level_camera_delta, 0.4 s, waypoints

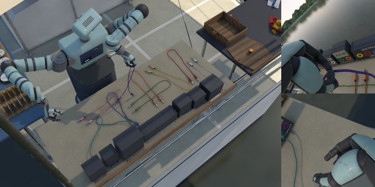R -535 1410 748, 86 50 -4, -44 71 -55, 18, tips 13 18 105, 13 61 105, 5 37 62. L -98 1314 1043, 16 97 -19, -92 22 32, 0, tips 15 -31 91, 16 -44 92, 5 -38 53. Base. Camera 1628, -3 84 54, 100 3 0

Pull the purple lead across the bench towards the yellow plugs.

R498499502500500500501t500500500i500500501m500500500 L498498502500500500501t501493496i501507496m500500500 B500500500
